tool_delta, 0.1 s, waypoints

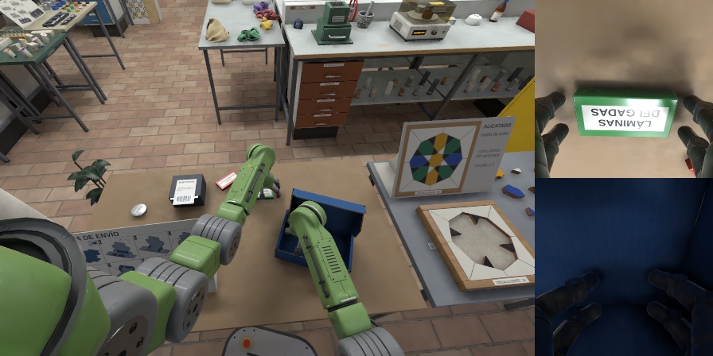R 127 781 366, 8 95 31, -95 -1 30, 49, tips 18 -32 147, 18 33 147, -18 33 147, -18 -32 147. L -24 787 544, -1 99 14, -100 0 -3, 118, tips 18 67 147, 18 -67 147, -18 -68 146, -18 68 146. Base. Camera 805, 0 79 62, 100 0 0

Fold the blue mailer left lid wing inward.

R500500501500500500502t500500500i500500499m500500500r500500500 L500501500500500500501t500501500i500499499m500500500r500500500 B499500500
